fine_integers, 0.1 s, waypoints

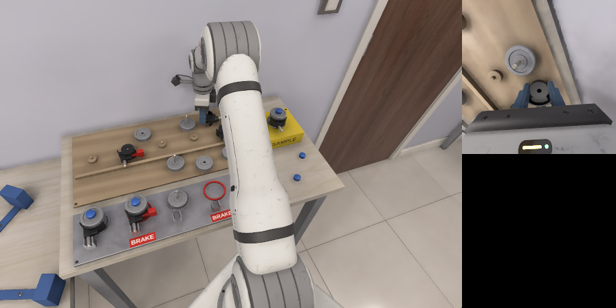R 594 -368 912, 0 0 -100, 67 -74 0, 36. Base. Camera 50 155 1594, 39 -52 -76, -74 -66 6
59364,-36835,91230,-29289,-11328,74,3621,0,0,0

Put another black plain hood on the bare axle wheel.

59256,-36678,92698,-29321,-11275,61,2533,99,0,3
